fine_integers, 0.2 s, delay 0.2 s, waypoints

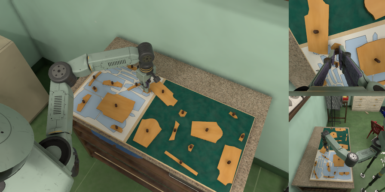R 764 -1 79, -1 -1 -100, -99 17 1, 11. Base. Camera 209 -412 1042, 44 33 -84, 59 -81 -2
76372,-123,7914,20227,-23913,-22,1063,0,0,0

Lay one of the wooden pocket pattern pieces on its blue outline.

76638,730,7314,20122,-24130,59,36,-59,9,0
